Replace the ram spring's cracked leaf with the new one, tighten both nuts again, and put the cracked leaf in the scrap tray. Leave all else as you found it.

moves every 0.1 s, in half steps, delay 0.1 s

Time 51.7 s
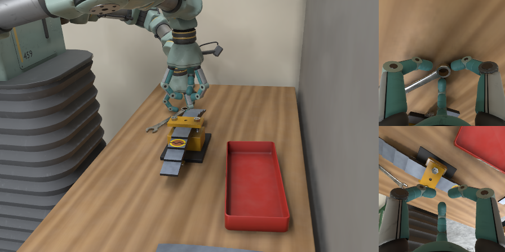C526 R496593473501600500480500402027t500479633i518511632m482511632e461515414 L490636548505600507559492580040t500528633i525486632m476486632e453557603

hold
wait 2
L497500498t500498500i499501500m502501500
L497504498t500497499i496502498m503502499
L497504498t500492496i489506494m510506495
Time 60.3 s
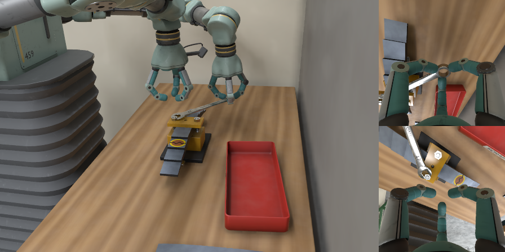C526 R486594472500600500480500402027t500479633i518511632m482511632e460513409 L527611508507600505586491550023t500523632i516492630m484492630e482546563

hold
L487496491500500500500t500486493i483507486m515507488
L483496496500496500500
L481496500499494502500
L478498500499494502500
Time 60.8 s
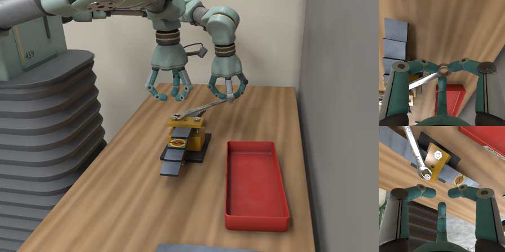C526 R486594472500600500480500402027t500479633i518511632m482511632e459513409 L526611508508600505586491551023t500523632i516493629m484492630e482546563

L481498500499494502500
L488498500
L493496496
L493498488500504500500
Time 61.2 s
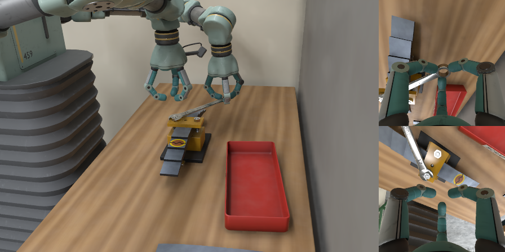C526 R485593471501600500480500402027t500479633i518511632m482511632e459513409 L524611508507600504584492554023t500522632i516492630m484491630e481547565

L494496484500506500500
L492496483
L488496482
L484496485
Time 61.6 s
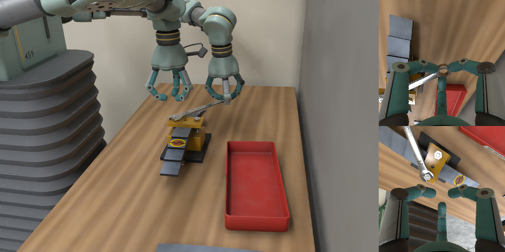C526 R486594472500600500480500402027t500479633i518511632m482511632e460513409 L524611507507600504585491552023t500523632i516492630m484491630e482547564

hold
hold
L496496499
hold
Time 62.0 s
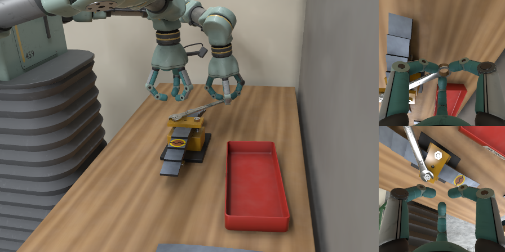C526 R486594472500600500480500402027t500479633i518511632m482511632e460513409 L524611507508600504585491552023t500524632i516493630m484492630e482547564

hold
Lt500486493i484507487m514508488
hold
hold
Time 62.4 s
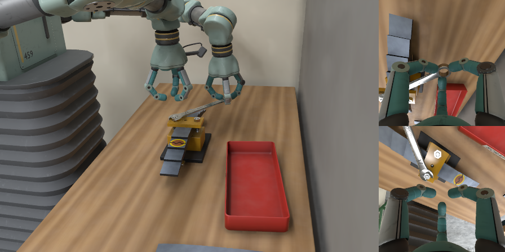C526 R486593471501600500480500402027t500479633i518511632m482511632e459513409 L524611507507600504585491552023t500523632i516493630m484492630e482547564

L488498504502496501500
L483496511502490501500
L478496519500482500500
L473496523500478500500
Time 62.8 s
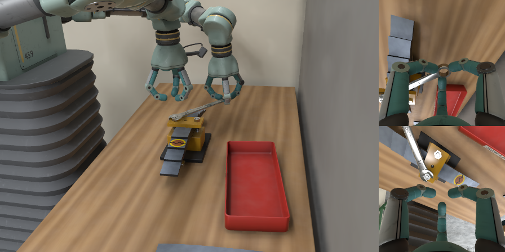C526 R486594472500600500480500402027t500479633i518511632m482511632e459513409 L524611508507600505584491554023t500523632i515492630m484492630e482547565

L470498528500476500500
L466498530499474502500
L456498538501468503500t500486492i486506488m516509488
L447496544501462503500
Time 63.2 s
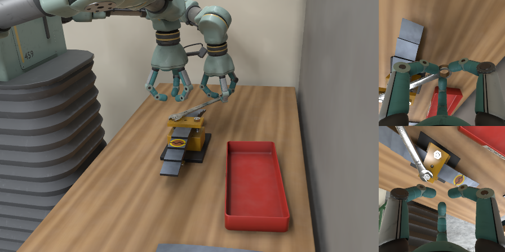C526 R486594471500600500480500402027t500479633i518511632m482511632e459513409 L520611512507600505576491565023t500523632i514493629m482491630e480548570

L439496546501460503500
L437498542501460503500
L438498536501462503500
L445498529501464503500
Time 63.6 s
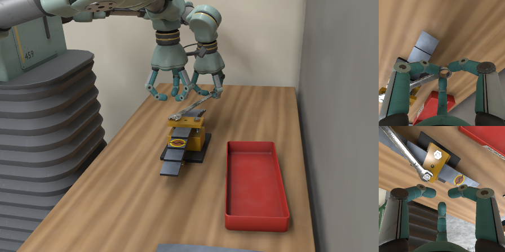C526 R486593472501600500480500402027t500479633i518511632m482511632e460513409 L512611520506600507559491580023t500523632i513493629m481491630e475549578

L454498520501470503500
L465498513501478503500
L477496506i488507489m517510488
L489496502499494502500
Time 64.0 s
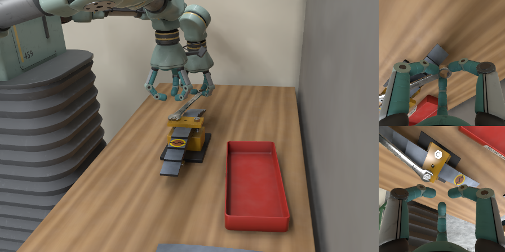C526 R486593472501600500480500402027t500479633i518511632m482511632e459513409 L504611525504600508542491590023t500523632i513492629m481491630e472550583

hold
hold
hold
L498496503
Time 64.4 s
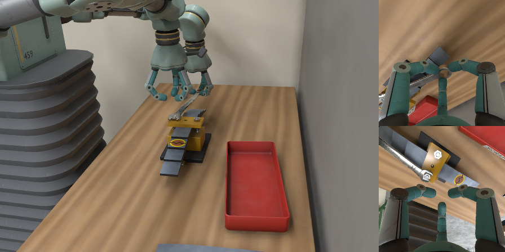C526 R486593472501600500480500402027t500479633i518511632m482511632e459514409 L503611525503600508540492591023t500523632i513492629m481491630e471550584

L499496509
L499496516
L501496520
L501494520
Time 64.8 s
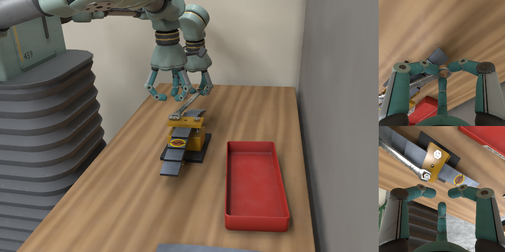C526 R486593471501600500480500402027t500479633i518511632m482511632e460514409 L503611527503600508540492591023t500522632i513492629m481491630e471550585

L501490517t500486491i489507490m516510488
L500484512
L497478508
L498470503
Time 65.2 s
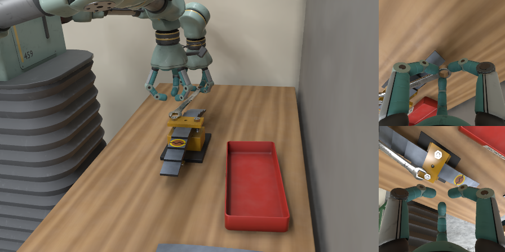C526 R486593472501600500480500402027t500479633i518511632m482511632e460514409 L504610530503600508540492591023t500522632i514492630m482490630e469549587

L497462501
L497456498
L497454498
L498452499
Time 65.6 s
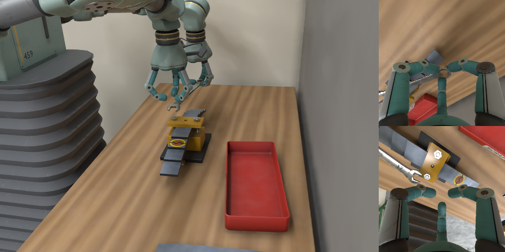C526 R486593472501600500480500402027t500479633i518511632m482511632e460514409 L504604530503600508540492591023t500522632i514492630m482490630e469546588

L498454499
L497466498
hold
hold
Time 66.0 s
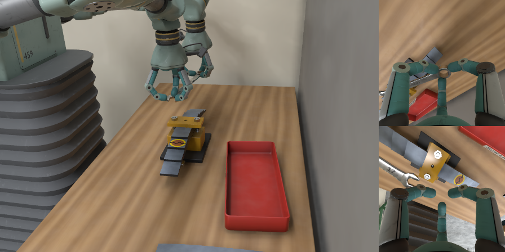C526 R486593472501600500480500402027t500479633i518511632m482511632e460514409 L504597531503600508540492591023t500522632i514492630m482490630e470542588

hold
L492494505500502500500
L487492513500504500500
L479492522500506500500t500486491i489507491m515512488
L470494531498510499500
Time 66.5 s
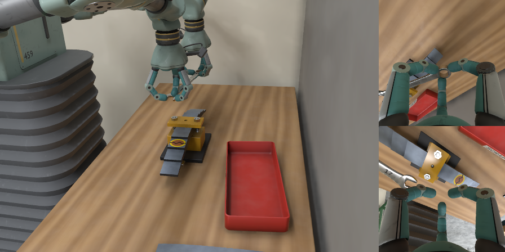C526 R486593472500600500480500402027t500479633i518511632m482511632e460514409 L503597532503600508541492591023t500522632i514492630m482490630e469542589

L464496541498512499500
L457498548500514500500
L454506551500514500500
L454520551500514500500
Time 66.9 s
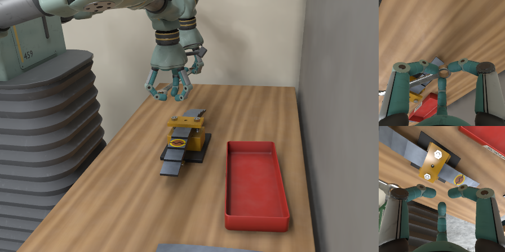C526 R486593472501600500480500402027t500479633i518511632m482511632e460514409 L497597539504600507548491587023t500522632i514492630m482490630e463541596

L462544544500512500500
L469566532500510500500
L480586520500508500500t500486490i489506492
L485594512
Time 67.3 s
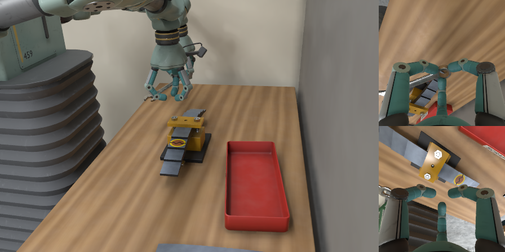C526 R486593472501600500480500402027t500479633i518511632m482511632e460514409 L490606547505600507554491584023t500522632i514492630m482490630e455544604

L490592508
L492586505
L494574501
L496562499
